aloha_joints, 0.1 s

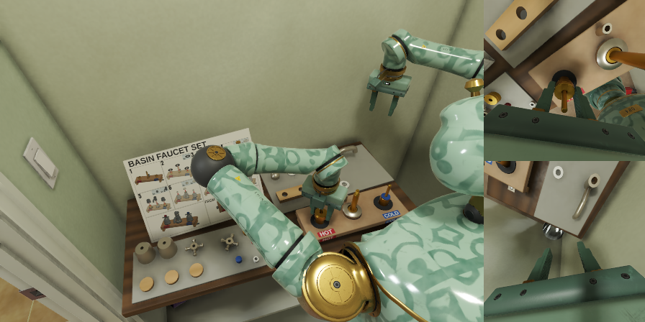R joints 120 26 -102 68 -111 116 -129, 595 -192 1080, 0 0 -100, 76 65 0, 49. L joints 120 32 -112 130 -108 84 23, 359 112 945, 0 0 -100, -72 -70 0, 36. Torso joints 281. Base. Camera -97 381 1675, 71 -9 -70, -23 -97 -10
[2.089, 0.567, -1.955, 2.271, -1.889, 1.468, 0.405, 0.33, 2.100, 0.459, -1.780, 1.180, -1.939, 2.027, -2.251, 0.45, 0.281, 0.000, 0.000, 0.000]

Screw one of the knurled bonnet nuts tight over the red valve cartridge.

[2.127, 0.551, -1.992, 2.274, -1.858, 1.425, -0.047, 0.21, 2.101, 0.460, -1.780, 1.182, -1.939, 2.027, -2.251, 0.45, 0.281, 0.000, 0.000, 0.000]
